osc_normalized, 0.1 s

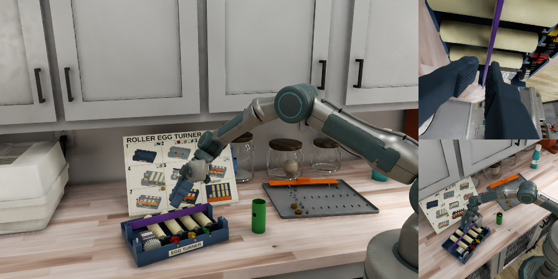R 710 368 121, 3 61 -79, -98 19 11, 15. Base. Camera -284 816 648, 83 -50 -26, -52 -85 -2

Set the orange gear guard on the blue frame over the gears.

[0.006, -0.149, -0.006, 0.007, 0.079, -0.145, 0.67, 0.000, 0.000, 0.000]
